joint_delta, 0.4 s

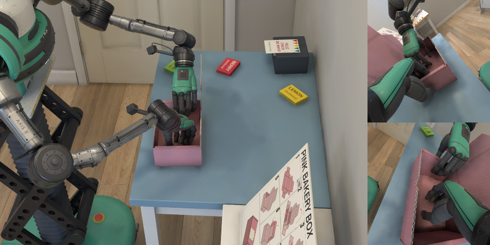R joints 39 34 -59 92 65 -58 -29, 438 -46 869, -2 -6 -100, 31 95 -6, 30, tips 15 24 124, 21 69 126, 4 69 125, -13 70 121, -27 72 109. L joints 28 30 -35 85 83 -71 -66, 441 77 891, -2 -20 -98, -5 98 -20, 16, tips 15 -30 123, 20 -60 126, 4 -61 125, -12 -60 122, -28 -58 110. Torso joints 368. Base. Camera 623 -1270 2080, -9 73 -67, 100 8 -5

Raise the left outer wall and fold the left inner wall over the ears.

R499492488481486497499504t500500500i501508501m500500500r500500500 L488507518483543506461484t502477492i499522490m500509495r500506498l501503499 B500500500
